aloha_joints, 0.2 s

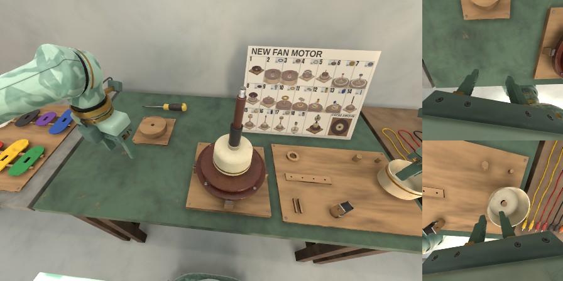R joints 125 81 -124 106 -123 96 -27, 430 -477 104, 4 -8 -100, 39 -92 9, 29. L joints 79 61 -65 125 131 -127 -89, 407 265 140, 0 0 -100, -27 -96 1, 60. Torso joints 289. Base. Head 6 50. Camera 162 8 495, 64 6 -77, 10 -100 0
[1.374, 1.058, -1.129, 2.180, 2.284, -2.209, -1.552, 0.55, 2.180, 1.418, -2.171, 1.850, -2.151, 1.676, -0.480, 0.26, 0.289, 0.000, 0.000, 0.000, 0.098, 0.873]

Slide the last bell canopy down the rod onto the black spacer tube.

[1.374, 1.058, -1.129, 2.180, 2.284, -2.209, -1.552, 0.55, 2.151, 1.421, -2.174, 1.875, -2.156, 1.639, -0.434, 0.26, 0.289, 0.000, 0.000, 0.000, 0.100, 0.874]
